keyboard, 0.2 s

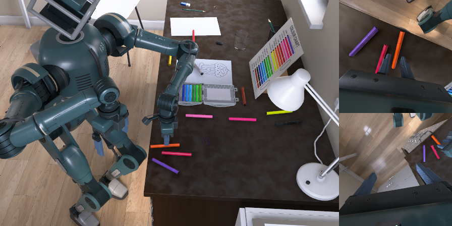R -175 873 774, -1 100 0, 55 1 83, 110. L -7 1137 1013, -1 100 0, -8 0 100, 27. Base. Camera 1937, 0 70 72, 100 -1 0

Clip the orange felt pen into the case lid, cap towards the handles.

L> d7 f19 w3
